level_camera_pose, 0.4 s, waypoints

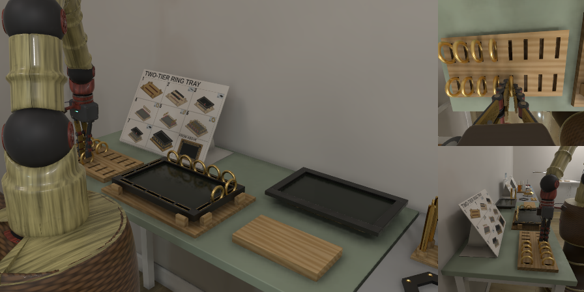R -438 593 1409, -4 100 3, 77 5 -64, 7. Base. Camera 635, 1 37 93, 100 -2 0
R390648602496600503577505436007 B500500500

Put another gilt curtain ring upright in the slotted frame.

R396628598496600503577505436000
